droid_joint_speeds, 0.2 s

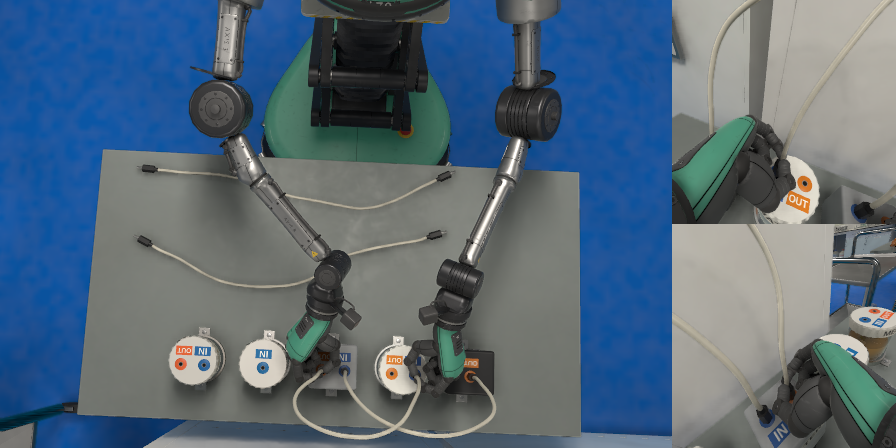R joints 76 13 -87 55 18 -56 141, 748 -64 114, 61 39 -69, 54 -84 1, 0, tips 19 38 104, 19 54 107, 7 44 65, -10 42 57, -22 41 51. L joints 53 15 -38 63 16 -44 84, 745 96 134, 43 -59 -68, -81 -58 -2, 0, tips 19 -39 104, 19 -55 106, 6 -44 65, -10 -42 57, -22 -41 52. Torso joints 282. Base. Camera 677 -69 1474, -15 1 -99, -5 100 2

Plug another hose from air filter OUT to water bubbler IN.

[0.00, 0.09, 0.01, 0.15, -0.01, -0.05, 0.01, 0.87, -0.008, -0.074, 0.023, -0.016, 0.089, 0.023, 0.000, 0.002, 0.012, 0.000, -0.004, 0.027, 0.003, -0.008, 0.027, -0.04, 0.05, 0.01, 0.10, 0.01, -0.05, 0.00, 0.87, -0.008, 0.075, 0.022, -0.015, -0.084, 0.024, 0.000, 0.002, 0.023, 0.003, 0.009, 0.023, 0.002, 0.003, 0.017, 0.002, 0.000, 0.000, 0.00]
